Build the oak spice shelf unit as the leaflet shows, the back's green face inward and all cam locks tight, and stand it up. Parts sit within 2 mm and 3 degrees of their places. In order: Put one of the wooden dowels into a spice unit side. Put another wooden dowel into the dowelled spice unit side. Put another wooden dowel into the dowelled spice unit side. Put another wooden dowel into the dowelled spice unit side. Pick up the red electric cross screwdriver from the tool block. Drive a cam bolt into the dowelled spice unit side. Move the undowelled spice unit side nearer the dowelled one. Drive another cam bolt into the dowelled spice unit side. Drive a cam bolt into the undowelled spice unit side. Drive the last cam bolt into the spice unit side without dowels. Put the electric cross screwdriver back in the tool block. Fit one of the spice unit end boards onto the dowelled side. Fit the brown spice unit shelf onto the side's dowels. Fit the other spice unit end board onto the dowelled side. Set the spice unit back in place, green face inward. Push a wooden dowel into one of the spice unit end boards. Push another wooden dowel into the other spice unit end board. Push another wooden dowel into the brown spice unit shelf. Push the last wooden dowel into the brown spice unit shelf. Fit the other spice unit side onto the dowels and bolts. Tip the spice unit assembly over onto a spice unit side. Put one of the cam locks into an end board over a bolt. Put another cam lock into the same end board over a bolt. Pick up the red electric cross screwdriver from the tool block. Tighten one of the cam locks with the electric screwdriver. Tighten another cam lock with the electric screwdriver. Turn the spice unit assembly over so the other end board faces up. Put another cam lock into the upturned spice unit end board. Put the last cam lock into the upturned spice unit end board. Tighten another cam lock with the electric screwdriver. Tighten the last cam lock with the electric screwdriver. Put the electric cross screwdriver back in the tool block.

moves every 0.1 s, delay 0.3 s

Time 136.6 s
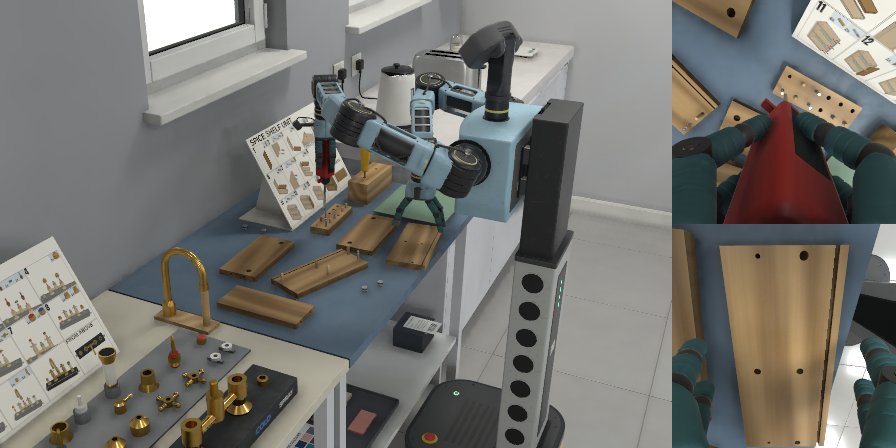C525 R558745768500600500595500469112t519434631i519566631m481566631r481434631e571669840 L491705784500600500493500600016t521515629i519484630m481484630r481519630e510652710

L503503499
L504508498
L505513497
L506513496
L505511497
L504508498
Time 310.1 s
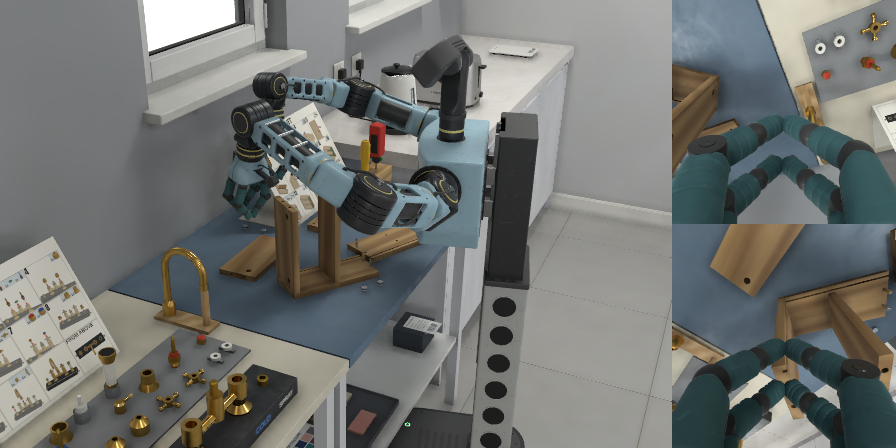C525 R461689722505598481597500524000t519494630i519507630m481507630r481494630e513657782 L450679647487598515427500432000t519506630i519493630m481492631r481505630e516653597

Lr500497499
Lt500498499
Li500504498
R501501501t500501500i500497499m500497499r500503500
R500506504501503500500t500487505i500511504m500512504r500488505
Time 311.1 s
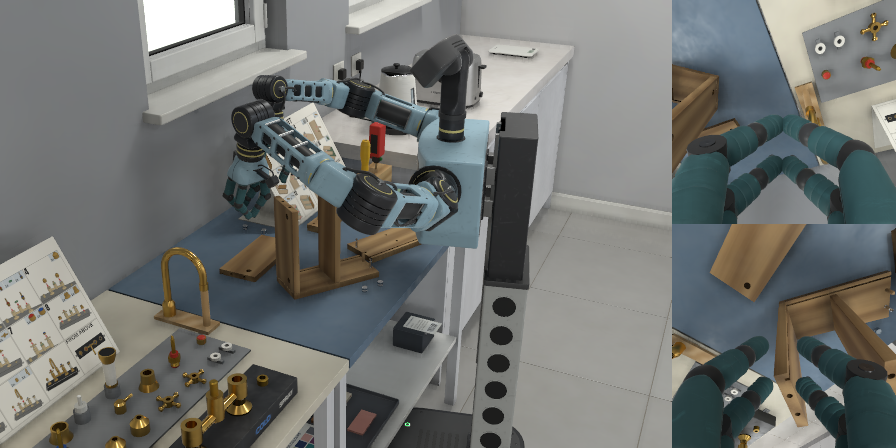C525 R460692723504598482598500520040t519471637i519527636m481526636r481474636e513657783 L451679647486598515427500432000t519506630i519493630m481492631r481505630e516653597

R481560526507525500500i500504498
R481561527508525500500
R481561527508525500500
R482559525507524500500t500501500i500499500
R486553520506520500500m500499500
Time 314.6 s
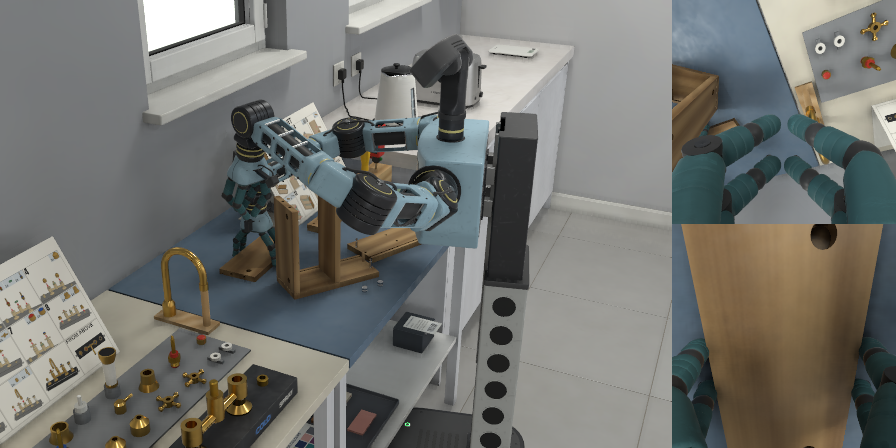C525 R445757742500600500591500458109t519438631i519563631m481563631r481437631e510685780 L450679647487598515427500432011t519514631i519487631m481488631r481511630e516653597

Rr500555498
R502495501m500445497 L503498504500503501500t500499500
R503485501 L506497511500508502500i500501500
R505474501498500501500 L509496522499515503500
R507465502495500501500 L511497534499523503500t500499500
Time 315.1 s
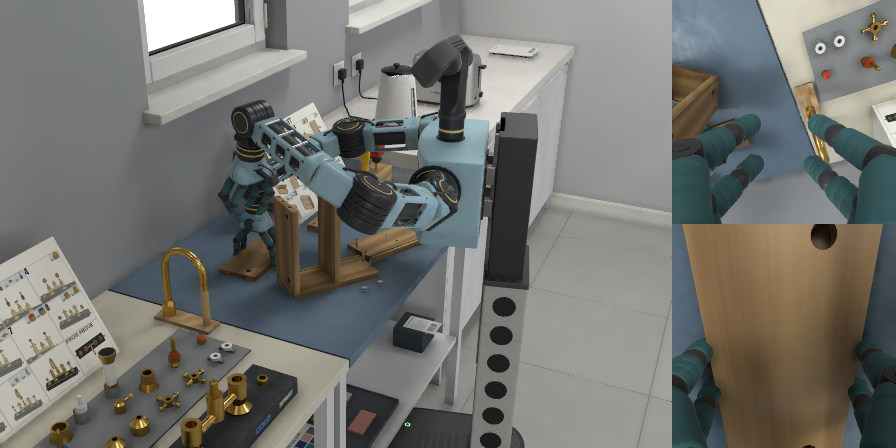C525 R445757742500600500591500458104t519440632i519560632m481560632r481440632e510685780 L450679647487598515427500432035t519526631i519475631m481476632r481524631e516653597

R514465505487500502500 L512498544499531504500
R525469508478499504500 L512499551499536505500
R534474511469499505500 L512499555499539505500
R541476513464499506500 L513499557500540505500e483488523
R543476513461499506500 L513500557501540505500
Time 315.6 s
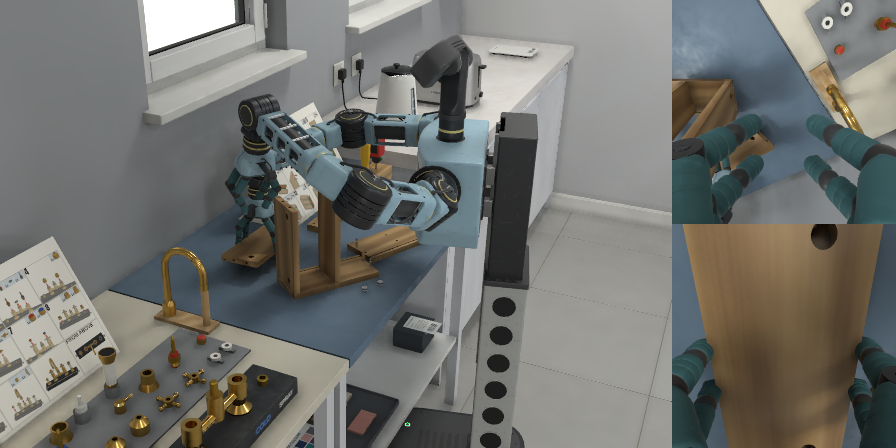C525 R448746742498600491591498458104t519441632i519560632m481560632r481440632e511680787 L454678659487598517410496457033t519524631i519475631m481475632r481525631e513652599

R544476513460498506500 L513499556502540506500
R544476512460498506500 L513499555502540506500
R543477512460498506500 L513500555503540505500
R541478512461499506500 L512500555503540504500
R538480511464499505500 L512500556504540504500
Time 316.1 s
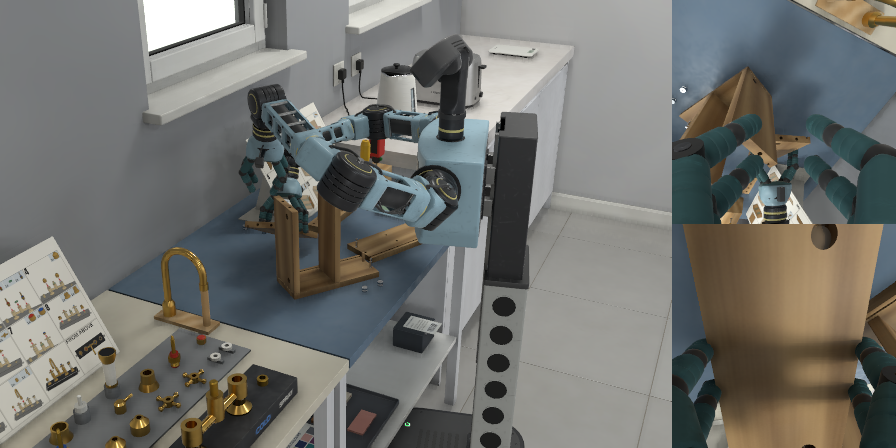C525 R464736746491581443593486465104t519441632i519560632m481560632r481440632e531686817 L458678683492597523402488513033t519524631i519476631m481475632r481525631e506647609

R532483509469499505500 L512500556505540504500e481498539
R525487507476499504500 L512500555506540504500
R516491504484499503500 L511503553506540503500
L511508552506540503500
L510516549506540502500
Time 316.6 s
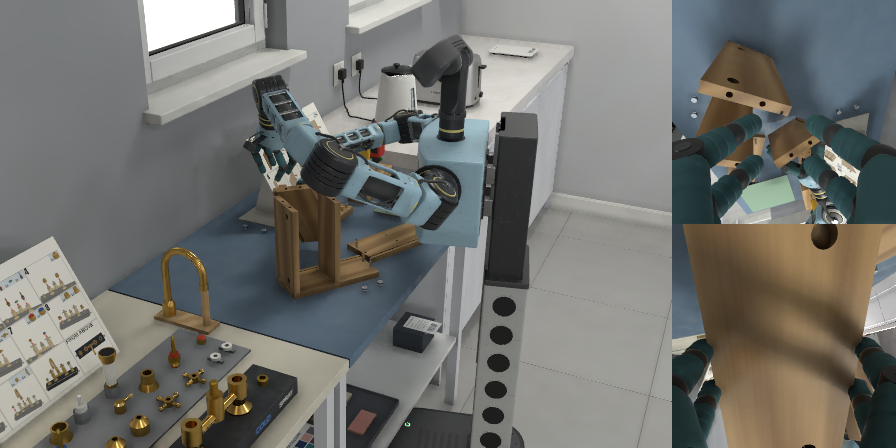C525 R480727749487542410595478476104t519441632i519561632m481560632r481440632e556693829 L463678707502596529426482565032t519524631i519476631m481475632r481525631e497646623

L509525545506540502500
L509531541507539501500
L508533537506536500500
L507529530505531500500
L505523522504523501500
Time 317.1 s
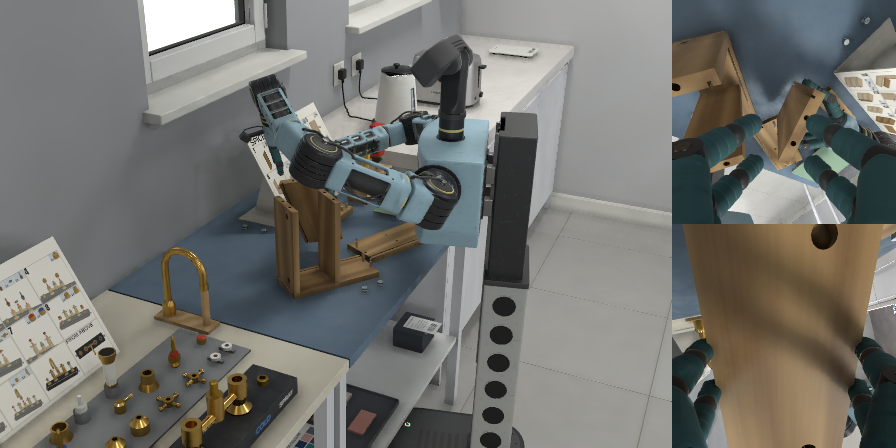C525 R483725750487532406595477479104t519441632i519560632m481560632r481440632e560695830 L467684728517594530476474593032t519524631i519476631m481475632r481525631e490649642

L504515514503515501500
hold
hold
hold
R501499499 L501499499501500500500
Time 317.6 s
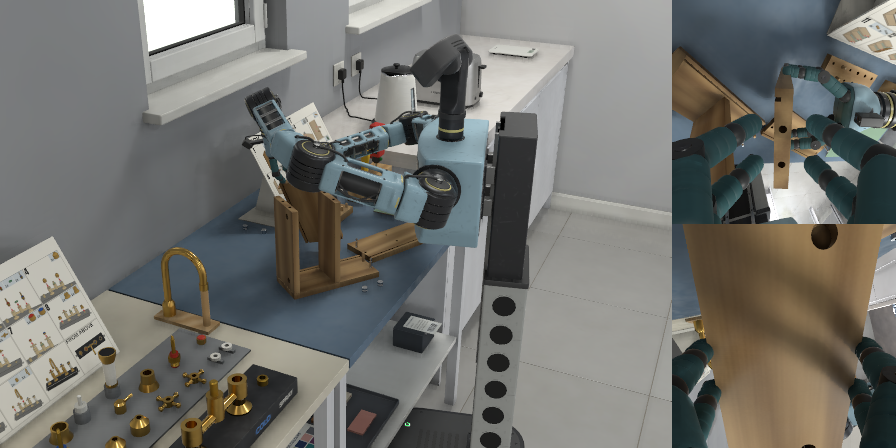C525 R483725750487532406595477479104t519441632i519560632m481560632r481440632e560695830 L469695739528592527512469594032t519524631i519476631m481475632r481525631e487657656

hold
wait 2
R501499498 L501499497
R501499497
hold
hold
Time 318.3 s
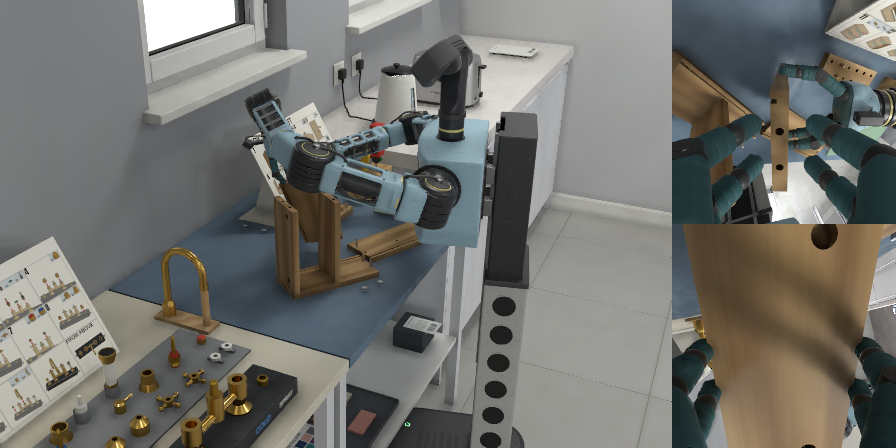C525 R483725750487532406595477479104t519441632i519560632m481560632r481440632e560695830 L469695740529592528513468594032t519524631i519476631m481475632r481525631e487658656

L501500498
hold
Ri499447498m499444497
L501500499
L503506500
L506514502
L509525505
L512533508
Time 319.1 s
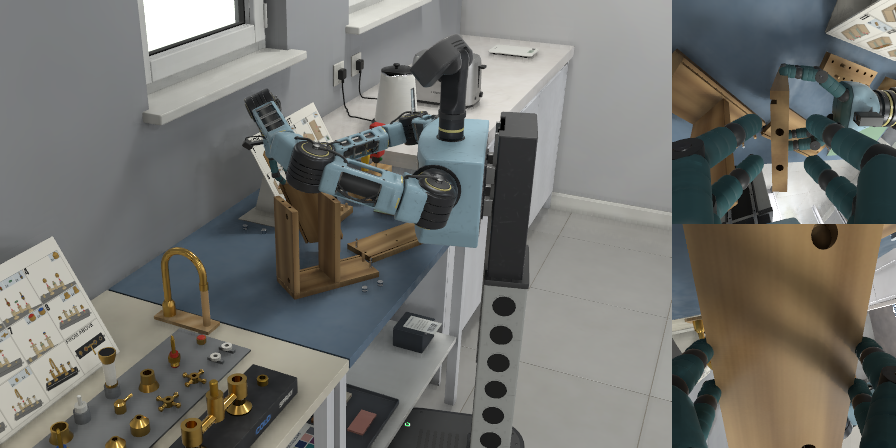C525 R483725750487532406595477479104t519441632i519561632m481560632r481440632e560695830 L469695739529592528513468594032t519524631i519476631m481475632r481525631e487658656

L513539510e497514504
L514540510e498513503
L512534509
L510527507
L508520505
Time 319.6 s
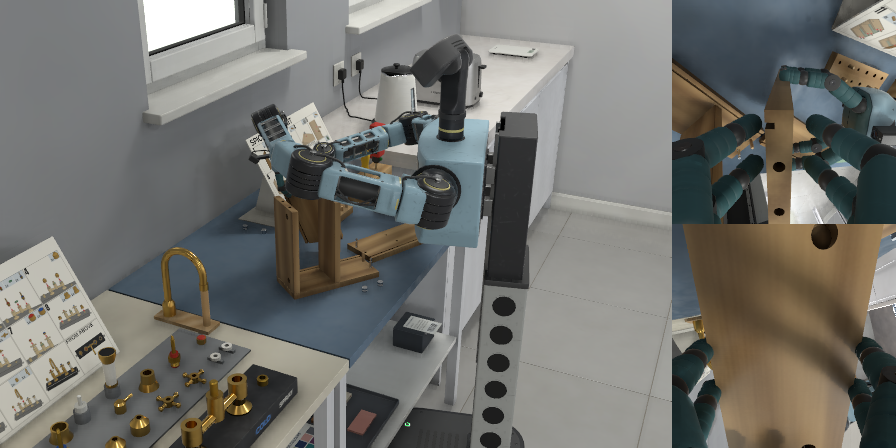C525 R483725750487532406595477479104t519441632i519561632m481560632r481440632e560695830 L473708743529592528513468594032t519524631i519476631m481475632r481525631e486662656

L507515503
L504509501
hold
L501501499
hold
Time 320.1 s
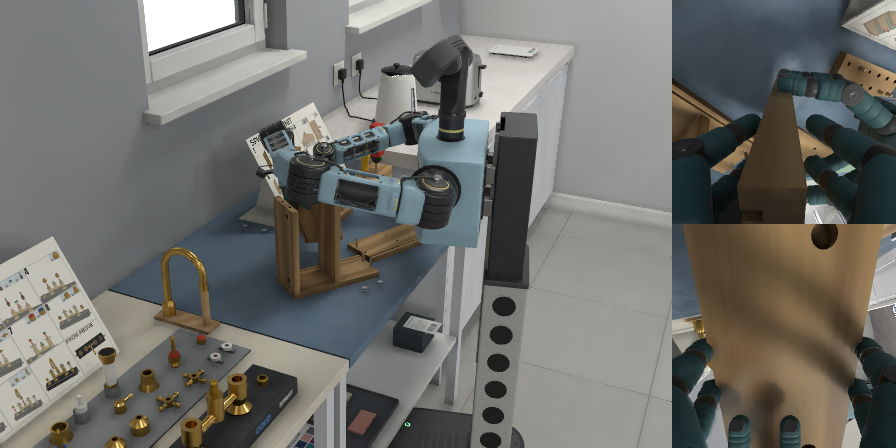C525 R483725750487532406595477479104t519441632i519561632m481560632r481440632e560695830 L477718746529592528513468594032t519524631i519476631m481475632r481525631e485666658

hold
Lt500495500i500506500m500506500r500495500
hold
Lt500495500m500506500r500495500
Lt500495500i500506500m500507499r500495500
Lt500495500i500505500m500507500r500495500
Lt500495500i500506500r500495500
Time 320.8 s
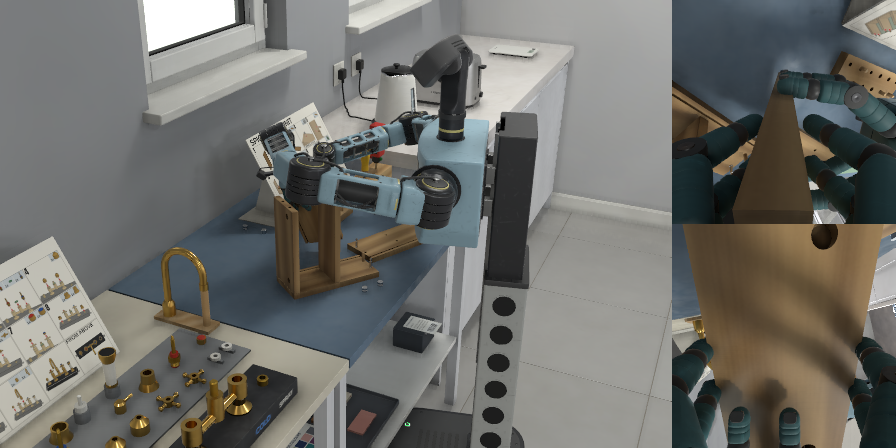C525 R483725750487532406595477479104t519441632i519561632m481560632r481440632e560695830 L477719746529592528513468594025t519521631i519479631m481479632r481522631e485667658

Lt500495500i500501500m500501500r500495500
Lt500495500r500495500
Lt500500499r500495500
Lt500501499m500500499r500497500
Lt500488495i500520492m500520492r500485493
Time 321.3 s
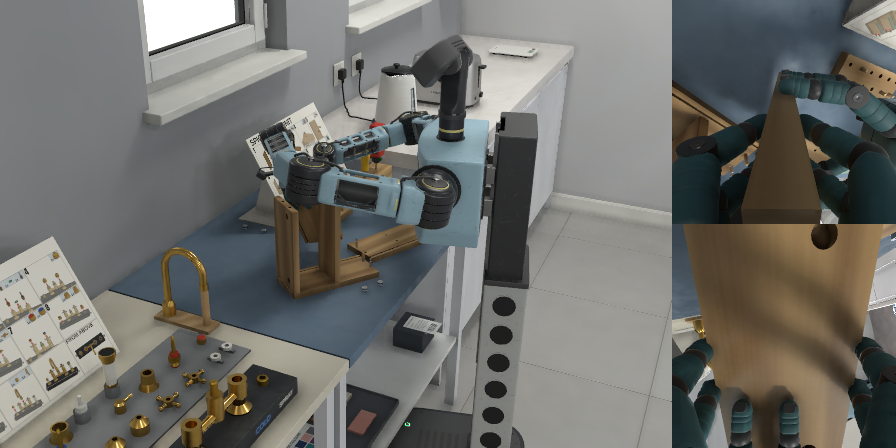C525 R483725750487532406595477479104t519441632i519561632m481560632r481440632e560695830 L477719746529592528513468594014t519514632i519484632m481484632r481515631e485667658

Ri499448499m499444497r499554498 Lt500477489i500534481m500535481r500469481
Lt500471482i500543469m500543469r500460469
Lt500472483
Li500541470r500461470
Lr500462471
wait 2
Rt500518503i499473504m499471504r499528504
Rt499500500i500500499m500499500r500501500
Rt500498500i500502500m500502500r500498500
Rt500497500m500502500r500498500
hold
Rr500500501
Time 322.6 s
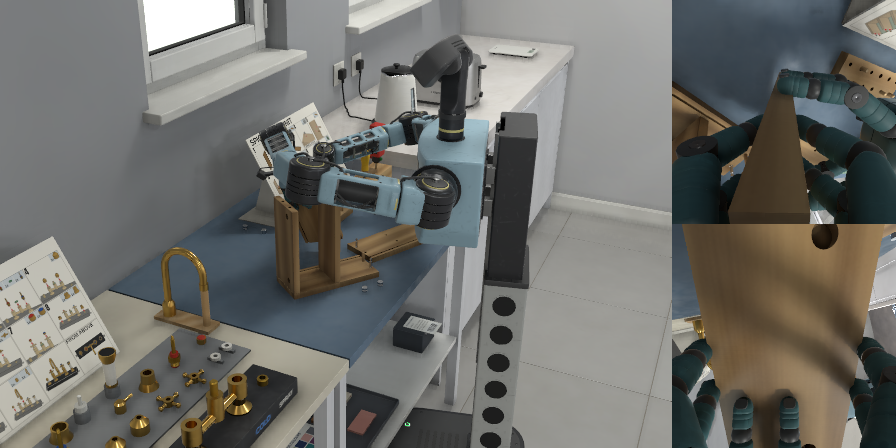C525 R483725750487532406595477479107t518439631i519562632m481562632r481439632e560695830 L477719746529592528513468594009t519511630i519486631m481486631r481511630e485667658

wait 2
R502498503
R503495511
R505491523 L504495498500502501500
R506487535t500499500m500501500r500499500 L509489498499505502500
R507486538t500498500i500502499m500502500r500498499 L517479497497511504500
R506488533 L525468496496517506500
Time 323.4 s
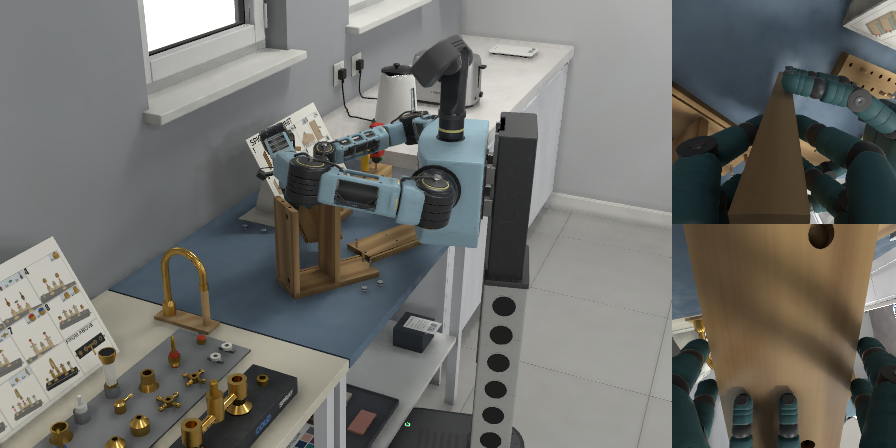C525 R483725751487532406595477479110t518437631i519563632m481563632r481437632e561694830 L477719746528592528513468594009t519511630i519486631m481486631r481511630e485667658

R504491522i500503499r500498499 L534460495494523509500
R503495511 L543458493494527511500
Rt500499500 L552464492494530512500
L559475490495531513500
L565486489496531513500
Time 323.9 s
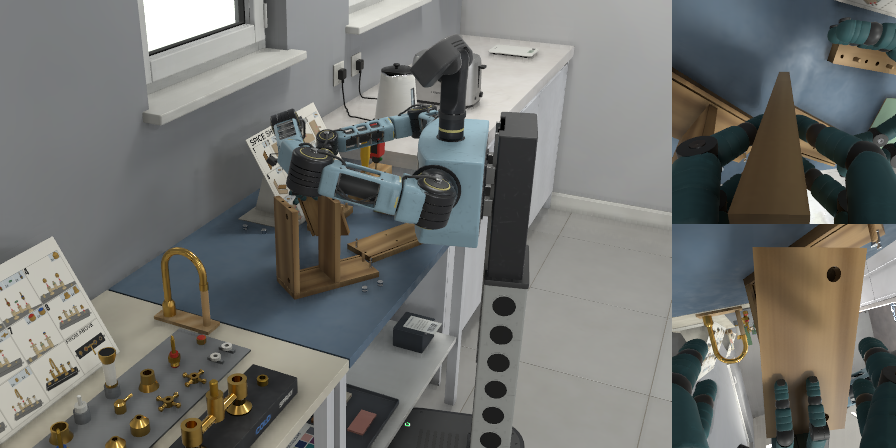C525 R485720765487532406595477479112t518435631i519565632m481565632r481435632e566690832 L484710745526595519531473591009t519511630i519486631m481486631r481511630e486661660

L568494488497531513500
L565497489498529512500e512481514
L557499490498526511500
L544504492498520508500
L529511494499513505500
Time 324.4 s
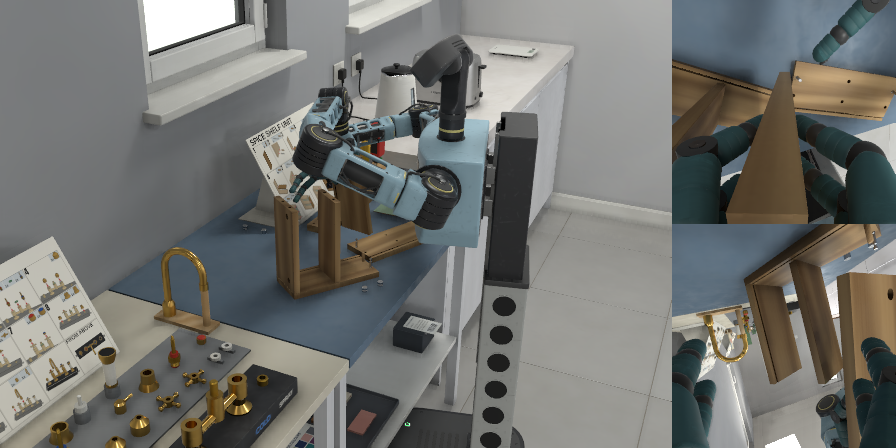C525 R485720767487532406595477479112t518434631i519566631m481565632r481435632e567690832 L508701742511599504571489570009t519511630i519486631m481486631r481511630e491651664

L516517496
L507520497
L503516498500501500500
L502509498
R501499499
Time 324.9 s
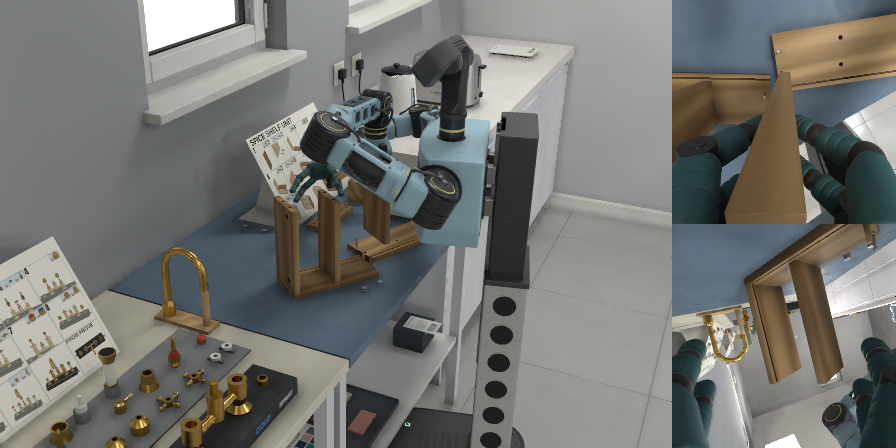C525 R485720767487532406595477479112t518434631i519566631m481565632r481435632e567690832 L525704739500600500588500548009t519511630i519486631m481486631r481511630e494646669

hold
hold
L495500494
L489501488499500501500
L484502483
